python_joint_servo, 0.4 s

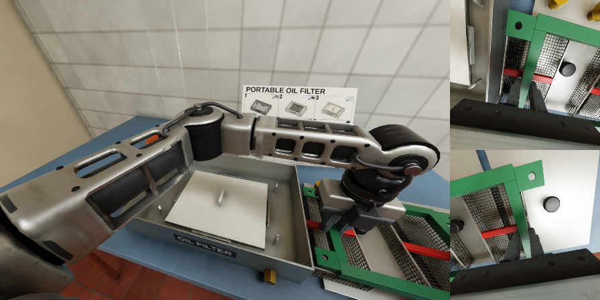R joints 99 80 -97 111 -88 90 -153, 380 -382 68, 0 0 -100, 7 -100 0, 18. L joints 90 -11 -88 79 -90 92 -86, 362 -141 68, 0 0 -100, 7 -100 0, 18. Torso joints 412. Base. Head 19 36. Camera 124 28 401, 77 26 -58, 32 -95 0
right.servo_j([1.721, 1.393, -1.700, 1.929, -1.539, 1.580, -2.676])
right.gripper.move(0.018)
left.servo_j([1.574, -0.187, -1.535, 1.372, -1.573, 1.605, -1.509])
left.gripper.move(0.018)
torso.move(0.412)
base.move(0.000, 0.000, 0.000)
head.move(0.331, 0.620)

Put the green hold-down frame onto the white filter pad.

right.servo_j([1.793, 1.379, -1.619, 1.910, -1.473, 1.714, -2.672])
right.gripper.move(0.000)
left.servo_j([1.656, -0.192, -1.461, 1.351, -1.510, 1.679, -1.510])
left.gripper.move(0.000)
